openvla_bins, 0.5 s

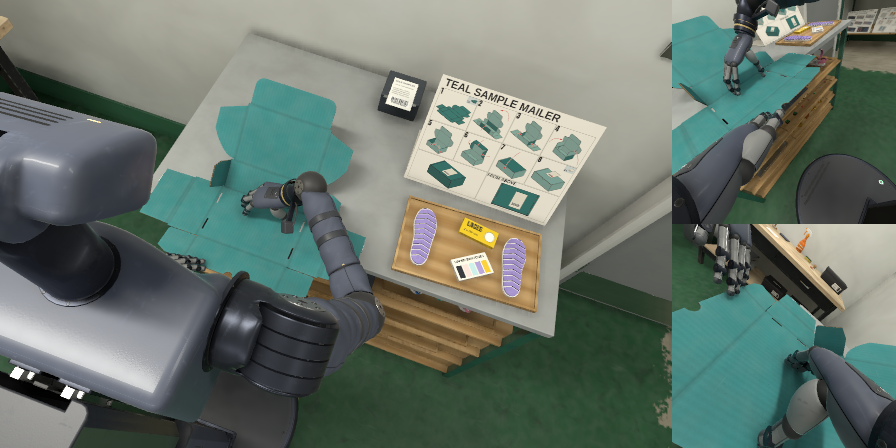R -182 -17 1144, -11 44 89, -95 -31 4, 96, tips 17 -11 123, 21 106 124, 3 107 125, -13 107 122, -28 104 102. L -395 166 1020, 11 73 68, -74 51 -43, 30, tips 55 -104 74, 27 -143 97, 1 -154 101, -16 -144 98, -40 -119 89. Base. Camera 1856, 10 -46 -88

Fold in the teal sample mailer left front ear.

128 128 128 128 128 128 231 127 127 127 128 128 128 129 127 129 128 128 128 128 128 128 54 95 119 108 133 139 79 128 128 128 128 128 128 131 130 131 128 127 127 128 126 127 128 128 128
